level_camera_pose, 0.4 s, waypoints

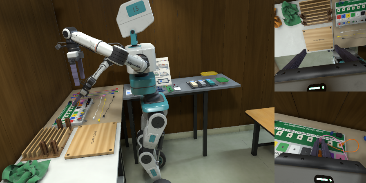R -621 636 1606, -71 70 -8, -11 0 99, 11. L -360 293 1098, 0 100 0, -5 0 100, 128. Base. Camera 1481, -4 34 94, 99 10 0
R345659651429570492489500599011 L410573525500600500495500600128 B500500500

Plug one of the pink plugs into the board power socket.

R345659651429570492489500599027
